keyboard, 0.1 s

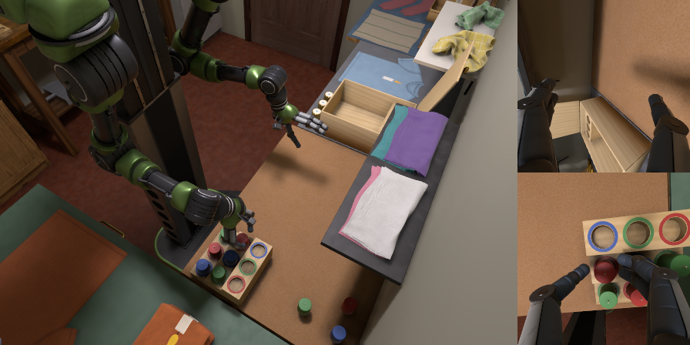R -49 978 477, 27 95 -17, -53 0 -85, 40, tips 0 -29 146, 12 27 147, -12 29 147. L 169 908 813, 72 54 -43, -47 84 28, 126, tips 0 75 145, 12 -75 147, -12 -74 147. Base. Camera 1909, 0 81 59, 100 1 0

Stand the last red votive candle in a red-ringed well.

R> d14 r2 s9 q1 l1 z2 middle 0 2 0
